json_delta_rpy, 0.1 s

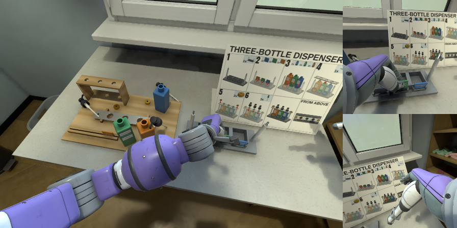R 411 -436 243, 44 45 -78, 71 -70 0, 96, tips 15 -12 123, 21 106 124, 4 106 125, -13 107 122. L 422 -166 79, 3 -56 -83, -100 -2 -2, 0, tips 15 -38 124, 17 -52 125, 6 -45 63, -10 -43 56. Base. Head 3 54. Camera 147 4 574, 58 3 -81, 5 -100 0

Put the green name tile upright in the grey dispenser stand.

{"left": {"position": {"x": 0.1, "y": 0.0, "z": -4.3}}}
